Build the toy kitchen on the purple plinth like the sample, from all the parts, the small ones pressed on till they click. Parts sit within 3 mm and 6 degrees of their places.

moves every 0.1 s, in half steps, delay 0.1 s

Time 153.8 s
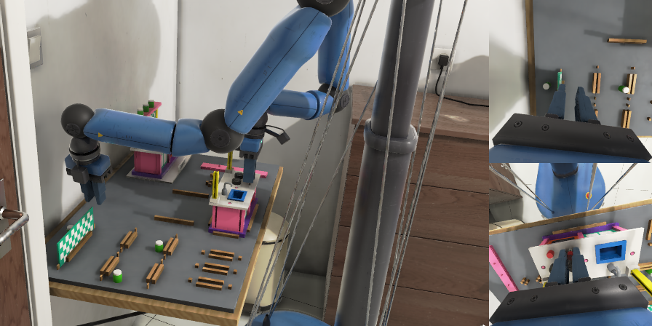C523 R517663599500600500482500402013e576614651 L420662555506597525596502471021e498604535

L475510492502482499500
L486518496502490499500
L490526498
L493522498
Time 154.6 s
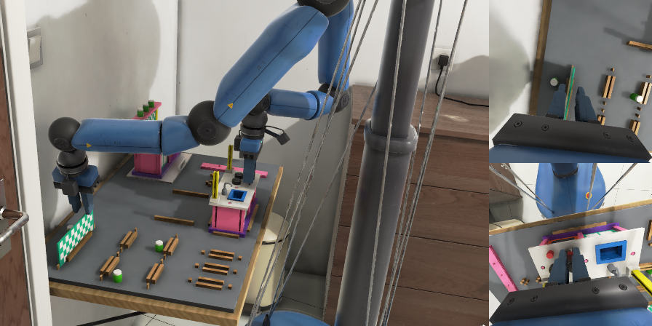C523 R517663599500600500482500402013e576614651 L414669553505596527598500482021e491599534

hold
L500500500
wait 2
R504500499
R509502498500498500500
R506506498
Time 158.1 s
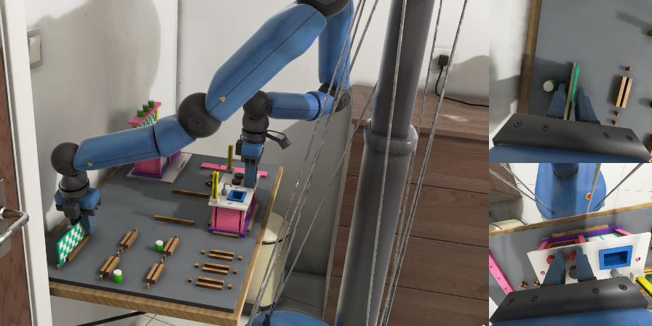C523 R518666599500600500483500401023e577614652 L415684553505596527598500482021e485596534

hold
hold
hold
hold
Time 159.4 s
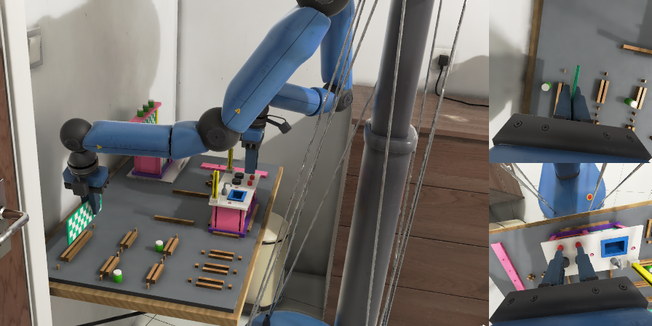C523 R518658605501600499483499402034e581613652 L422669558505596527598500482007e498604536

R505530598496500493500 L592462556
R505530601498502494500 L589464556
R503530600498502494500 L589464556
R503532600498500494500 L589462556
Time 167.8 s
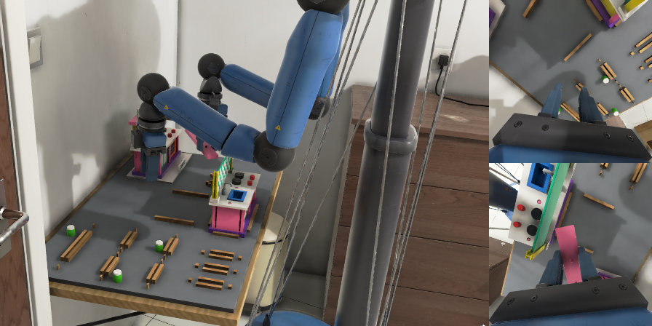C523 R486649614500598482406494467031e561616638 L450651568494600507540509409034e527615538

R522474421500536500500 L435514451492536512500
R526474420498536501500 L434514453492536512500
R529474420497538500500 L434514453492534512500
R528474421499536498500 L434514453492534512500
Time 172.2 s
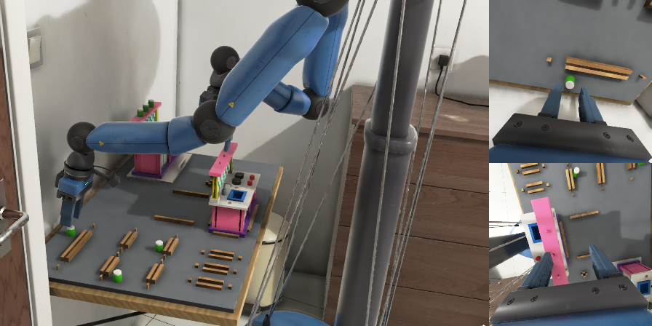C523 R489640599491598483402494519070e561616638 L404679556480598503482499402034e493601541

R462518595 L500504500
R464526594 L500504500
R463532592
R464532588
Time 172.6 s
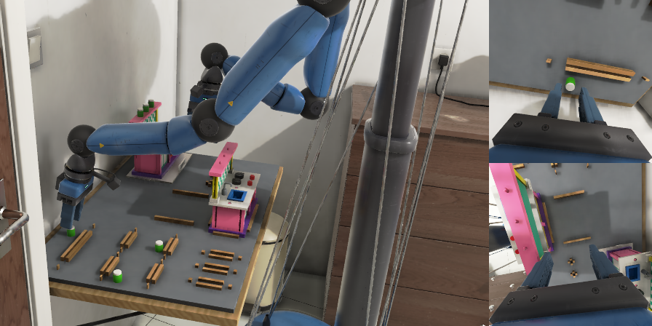C523 R481643620491598483402494519070e560616638 L405680556479598503482500402034e492600541

R468532577
R480532551
R489528525
R496520508
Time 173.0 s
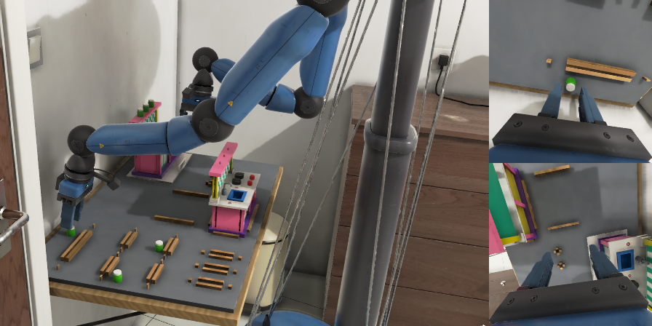C523 R475650636491598483402494519070e556616639 L405680556480598503482500402034e492600541

R500512503
R500506500
R500504500
hold
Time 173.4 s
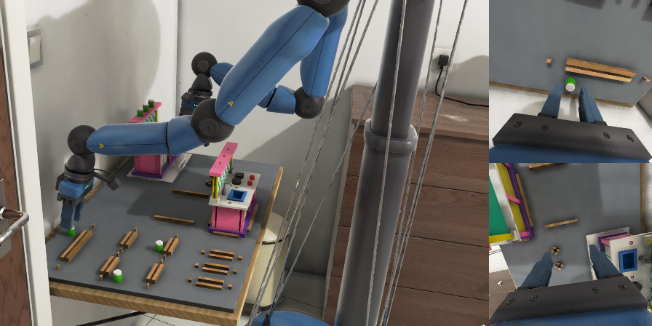C523 R474654637491598484402494519070e557616639 L405680556479598503482500402034e492600541

R500502500
hold
hold
hold
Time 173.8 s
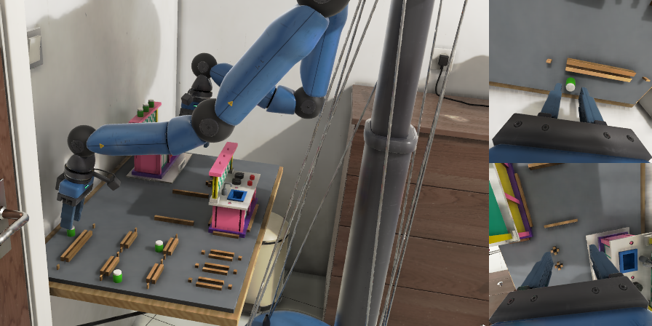C523 R474654637491598484402494519070e557616639 L405680556479598503482500402034e492600541

L500512500
L500524500
L500528500
L498526501
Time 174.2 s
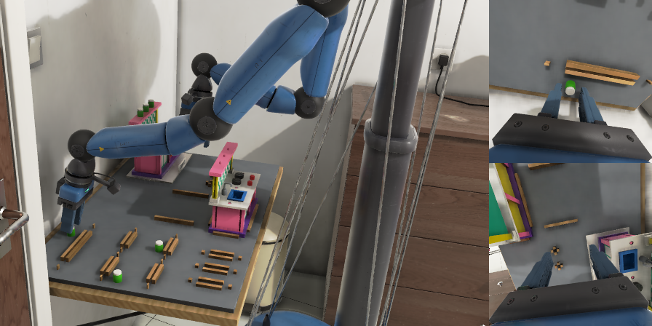C523 R474654637491598484402494519070e557616639 L405684556480598503482500402034e491599541

L498516501
hold
hold
L500498500500500500466
hold
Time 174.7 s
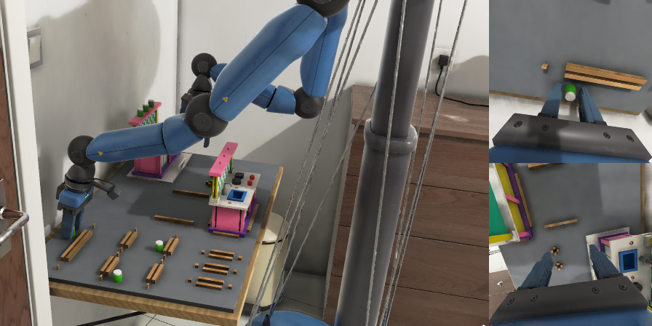C523 R474654637491598484402494519070e557616639 L404687556480598503482500402034e489598541

hold
hold
hold
hold
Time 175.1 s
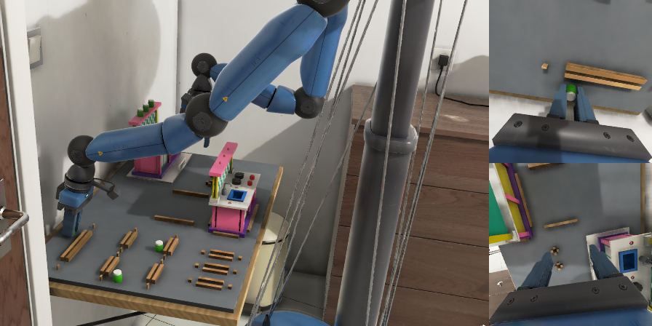C523 R474654637491598484402494519070e557616639 L404687556480598503482500402018e489598541

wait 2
L503482500
L507464502
L529450512500504500500
L553440523500510500500
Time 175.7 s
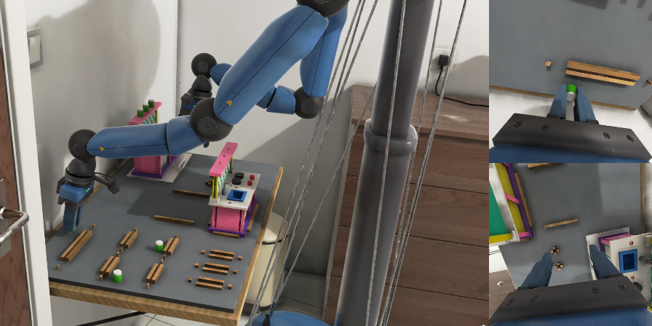C523 R474654637491598484402494519070e557616639 L405681556479598503482500402018e492600541

L577444532500514500500
L589452537500514500500
L595456540500514500500
L595458540502516499500
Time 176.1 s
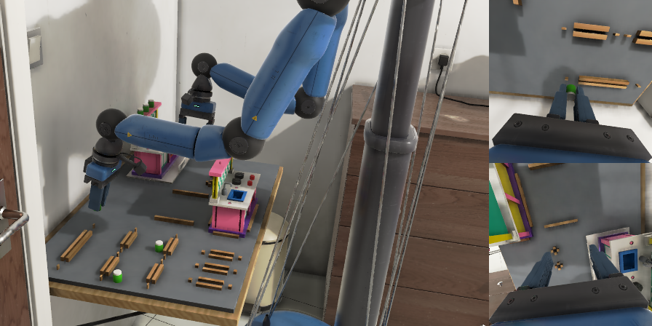C523 R474654637491598484402494519070e557616639 L422669563479598505473499404018e510609540

L595460540500516497500
L596458539499516498500
L596458539500516500500
L595458540502516499500
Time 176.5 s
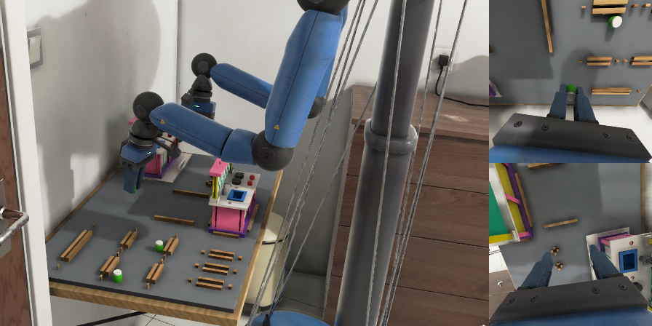C523 R474654637491598484402494519070e557616639 L443660572480598507462499408018e527614539

L595458540500516497500
L595458540500516497500
L595458540500516500500
L595458540500516500500
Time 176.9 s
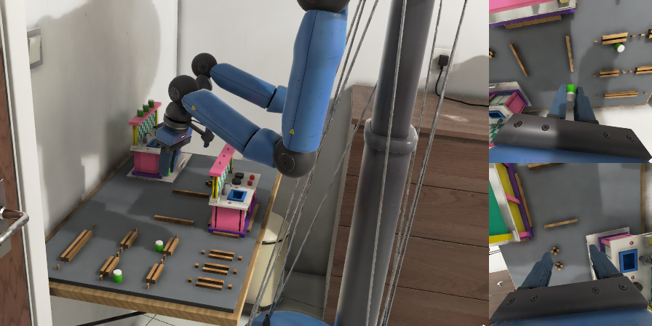C523 R474654637491598484402494519070e557616639 L464650581481598510451499413018e539616535

L597460541500516497500
L597460541500516497500
L593460539502514499500
L586462537502514499500
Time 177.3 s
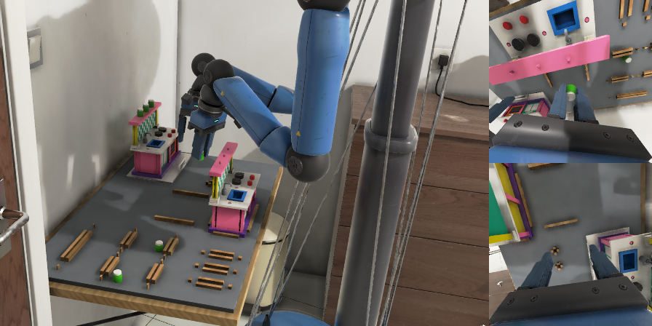C523 R474654637491598484402494519070e557616639 L485641589482598512441499419018e545616530

L567478530499512498500
L545498519499508498500
L522510510
L505512503
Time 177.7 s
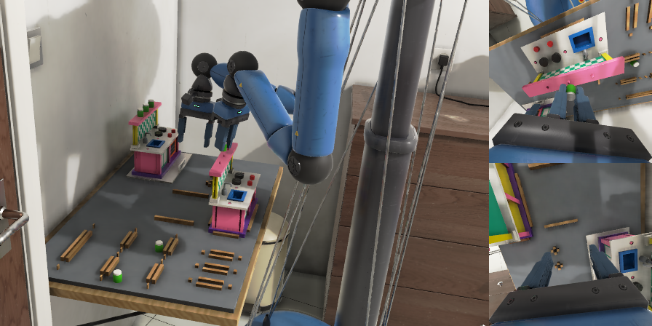C523 R474654637491598484402494519070e557616639 L498638594483598513436499423018e546616527

L501510502
L500506500
L500502500
hold
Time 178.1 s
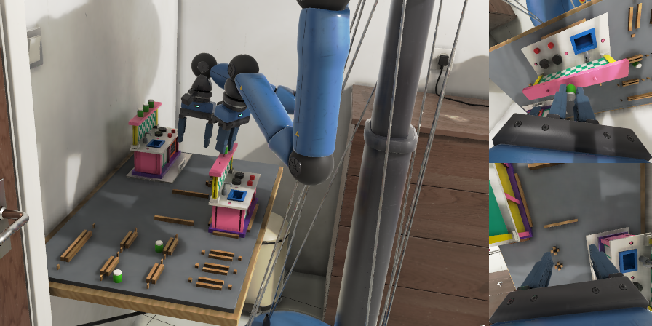C523 R474654637491598484402494519070e557616639 L498640595484598513436499423018e547616526

hold
L500500500
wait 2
L503502500502500499500
L504506502500500497500
L504508502
L501508502
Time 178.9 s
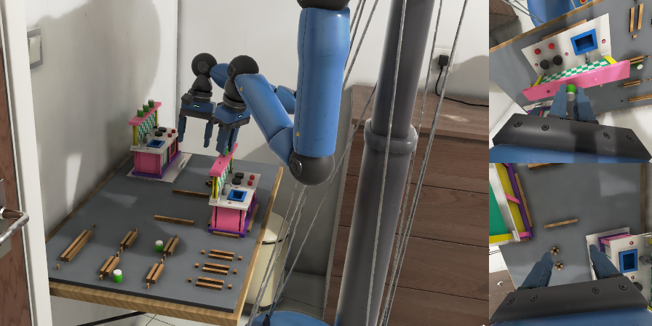C523 R474654637491598484402494519070e557616639 L498640595485598513436500423018e547616526

L500508500
L500508500
L502506499
hold
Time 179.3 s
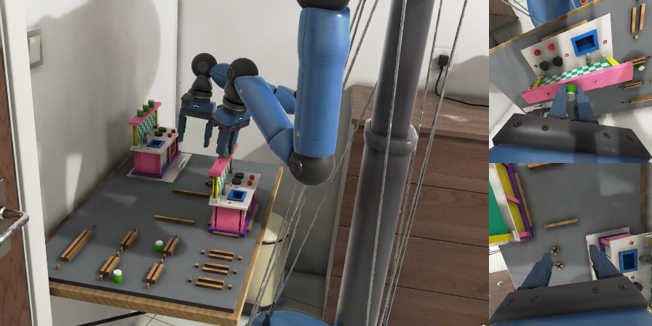C523 R474654637491598484402494519070e557616639 L498642595485598513436500423018e547616526

hold
hold
L500510500
L500518497
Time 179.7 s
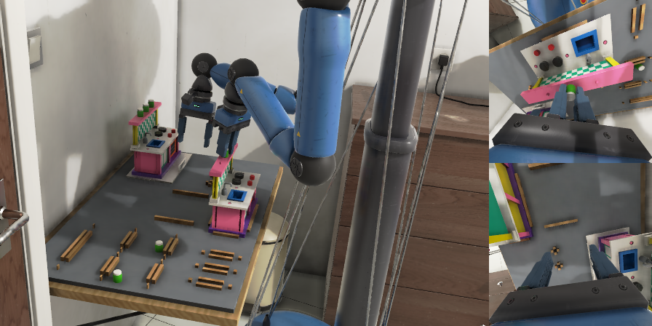C523 R474654637491598484402494519070e557616639 L499642595485598513436500423018e548616525

L502524496
L502532496
L502532496
hold
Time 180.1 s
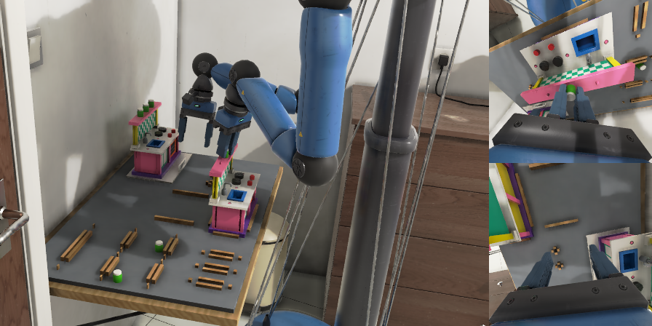C523 R475654637490598484402493519070e557616639 L499643595483597515436500424018e548615524

R496500501 L499520498
L499510498
L499508498
hold
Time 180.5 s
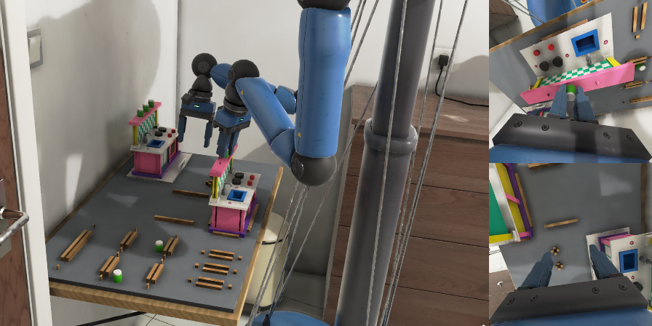C523 R474654637491598484402494519070e557616639 L498643595484598514436500424018e548616525

hold
L500500500500500500500
hold
hold
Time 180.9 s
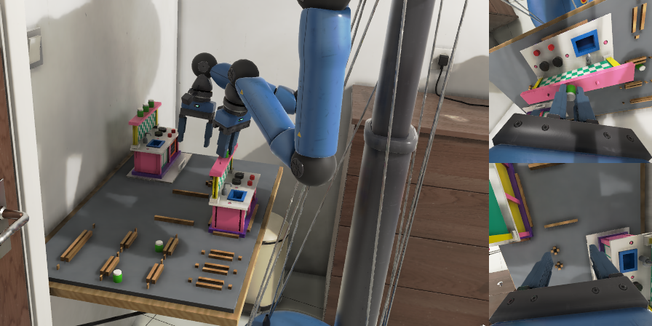C523 R474654637490598484402494519070e557616639 L499643595484598514436500424018e548616525

L500500500
hold
hold
hold
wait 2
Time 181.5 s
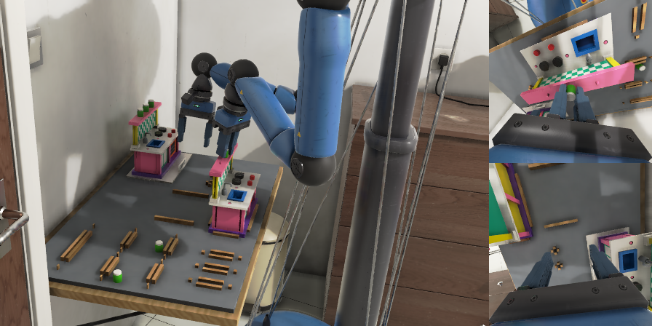C523 R474654637491598484402494519070e557616639 L498643595484598514436500424018e548616525

L500500500500500500511
hold
hold
hold
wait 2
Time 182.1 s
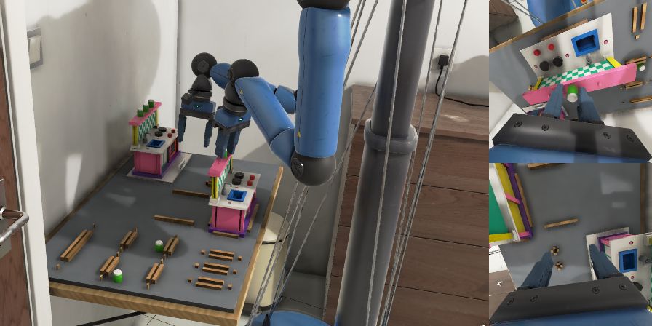C523 R474654637491598484402494519070e557616639 L499643595484598514436500424029e548616525

hold
hold
hold
hold
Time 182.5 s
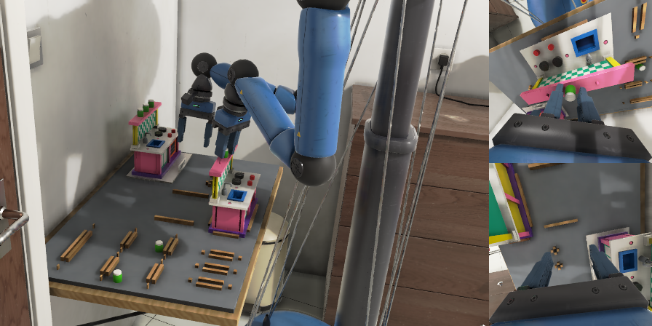C523 R474654637491598484402494519070e557616639 L498643595485598514436500424029e548616525

hold
L512500490
L526498478
L535488470
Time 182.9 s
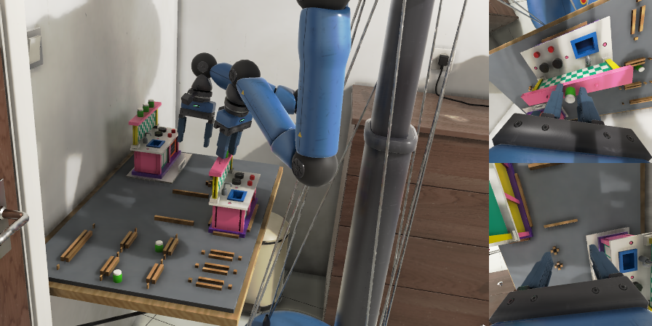C523 R474654637491598484402494519070e557616639 L500643594485598514436500424029e549616524

L534478466499500498505
L514476467
L486480465
L459494448
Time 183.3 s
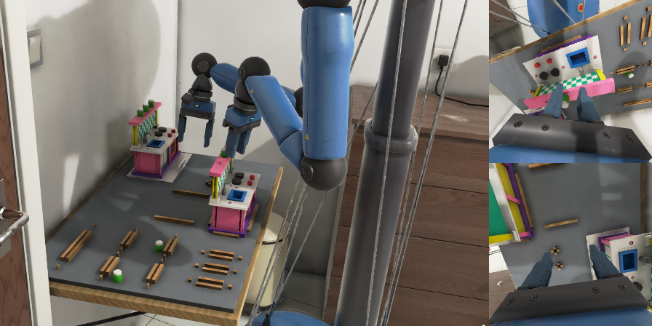C523 R474654637490598484402494519070e557616639 L505638586485598513436501424031e552614518

L442508429
L434514417
L432516414500500503500
L433518415
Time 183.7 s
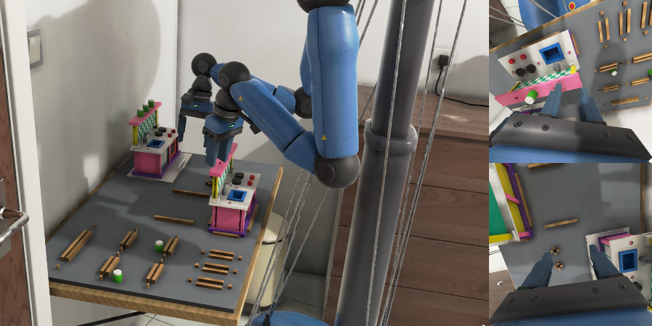C523 R474654637491598484402494519070e557616639 L492640571486598514436501424034e560614519

L432520416
L430524418
L429526416
L432528416
